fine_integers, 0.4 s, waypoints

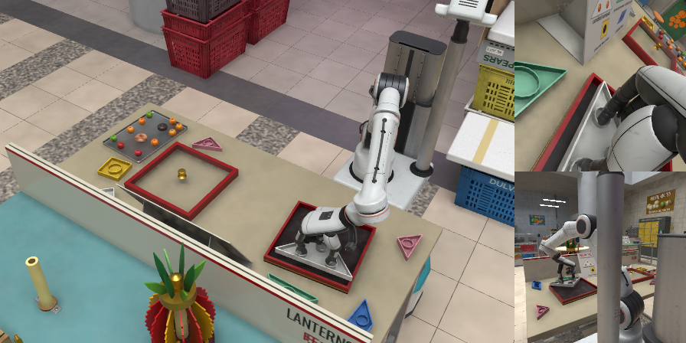R 635 64 58, -6 0 -100, 15 -99 -1, 38, tips 23 24 177, 21 104 178, 9 64 89, -15 61 79, -31 59 72. Base. Camera 1664 502 1348, -63 -41 -66, -56 83 2
63548,6377,5839,-31268,-2322,908,3840,2286,2423,17656,2083,10374,17791,882,6411,8864,-1467,6106,7922,-3122,5941,7171,0,0,0

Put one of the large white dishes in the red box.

64905,5152,5551,-31309,-2449,740,2314,2323,4048,17415,2259,8803,17583,884,6414,8855,-1503,6154,7887,-3026,5867,7257,-3,1,0
